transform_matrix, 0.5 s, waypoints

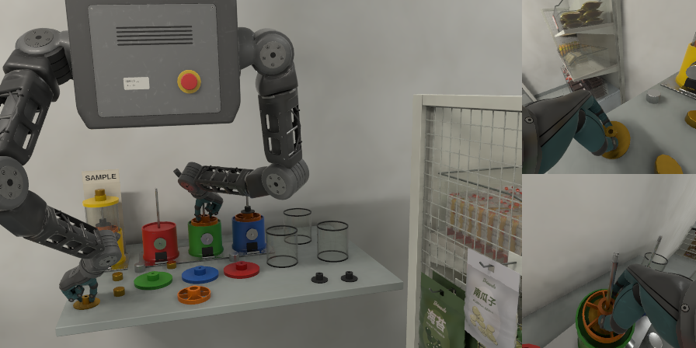R 511 -77 134, 37 25 -90, 57 -82 1, 18, tips 15 23 124, 15 68 125, 7 45 63, -10 43 55. L 176 260 19, 40 -7 -91, -17 -98 0, 7, tips 15 -30 124, 16 -59 125, 7 -45 63, -10 -42 56. Base. Camera -1067 -79 572, 97 -12 -19, -13 -99 -3
right matrix: 0.732 0.574 0.367 0.511 0.519 -0.819 0.246 -0.077 0.442 0.011 -0.897 0.134; gripper: 0.018; thumb: 0.015 0.023 0.124; index: 0.015 0.068 0.125; middle: 0.007 0.045 0.063; ring: -0.010 0.043 0.055
left matrix: 0.900 -0.173 0.400 0.176 -0.158 -0.985 -0.072 0.260 0.407 0.001 -0.914 0.019; gripper: 0.007; thumb: 0.015 -0.030 0.124; index: 0.016 -0.059 0.125; middle: 0.007 -0.045 0.063; ring: -0.010 -0.042 0.056
base: 0.000 0.000 0.000

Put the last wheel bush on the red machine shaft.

right matrix: 0.734 0.574 0.364 0.511 0.521 -0.819 0.242 -0.077 0.437 0.012 -0.899 0.131; gripper: 0.003; thumb: 0.015 0.028 0.123; index: 0.016 0.062 0.124; middle: 0.007 0.044 0.063
left matrix: 0.900 -0.173 0.400 0.178 -0.158 -0.985 -0.072 0.259 0.407 0.002 -0.913 0.040; gripper: 0.000; thumb: 0.017 -0.049 0.118; index: 0.019 -0.041 0.118
